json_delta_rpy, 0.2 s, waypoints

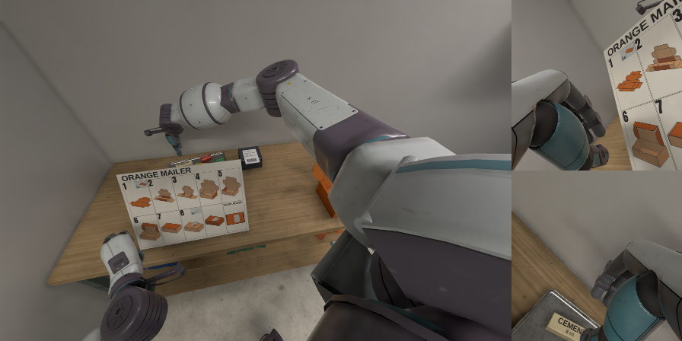R 920 -229 972, 0 0 -100, 97 -23 0, 46, tips 22 25 153, 30 91 154, 6 91 154. L 534 93 983, 61 6 -79, -79 -7 -61, 13, tips 21 -42 153, 30 -75 154, 6 -75 155. Base. Head -42 45. Camera 122 -54 1523, 53 -47 -71, -67 -74 0

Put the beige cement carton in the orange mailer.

{"right": {"position": {"x": 0.4, "y": 5.0, "z": -46.0}, "rotation": {"roll": 0.0, "pitch": 0.1, "yaw": 0.6}, "grip": 0.39, "thumb": {"thumb_x": -0.1, "thumb_y": -1.2, "thumb_z": 0.0}, "index": {"index_x": 0.1, "index_y": 0.2, "index_z": 0.0}, "middle": {"middle_x": -0.1, "middle_y": 0.3, "middle_z": 0.2}}, "left": {"position": {"x": 0.3, "y": 0.0, "z": -1.3}, "rotation": {"roll": 0.0, "pitch": 0.1, "yaw": 0.0}, "thumb": {"thumb_x": 0.0, "thumb_y": 0.1, "thumb_z": 0.0}, "index": {"index_x": 0.0, "index_y": 0.1, "index_z": -0.7}}, "base": {"forward": 0.1, "left": 0.4, "turn_left": 0.0}, "head": {"pan": 0.2, "tilt": 0.0}}
